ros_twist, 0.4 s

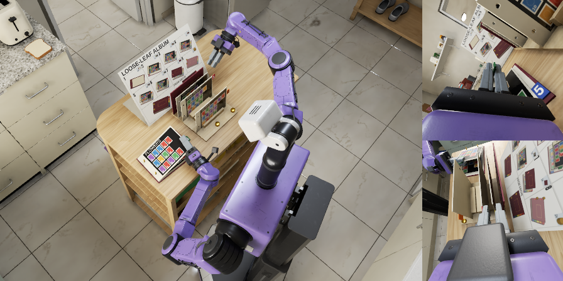R 513 -525 192, 16 75 -64, 97 -24 -4, 16. L 459 -168 77, 88 -47 6, -10 -31 -95, 7. Base. Camera 19 495 1453, 21 -45 -87, -88 -47 3

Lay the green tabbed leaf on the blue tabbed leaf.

right_twist: {linear: {x: 0.012, y: 0.056, z: -0.048}, angular: {x: 0.00, y: 0.00, z: 0.00}}
right_gripper: {position: 0.016}
left_twist: {linear: {x: -0.004, y: -0.013, z: -0.001}, angular: {x: 0.02, y: 0.00, z: 0.00}}
left_gripper: {position: 0.070}
cmd_vel: {linear: {x: 0.000, y: 0.000}, angular: {z: 0.000}}
